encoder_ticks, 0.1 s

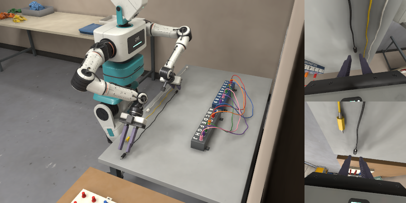R joints 94 71 -126 117 47 -96 -34, 348 -525 47, 1 -70 -72, 100 -1 1, 33. L joints 92 1 -121 99 92 -103 8, 346 154 49, 0 70 -71, -100 -1 -1, 32. Torso joints 385. Base. Camera 934 -1354 923, -39 76 -52, 90 44 -2
3112,2859,611,3383,2586,952,1665,33,3095,2061,668,3171,3100,876,2136,32,385,0,0,2048

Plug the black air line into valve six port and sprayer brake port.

3111,2857,608,3381,2584,947,1663,33,3094,2057,666,3170,3102,878,2130,32,384,0,0,2048
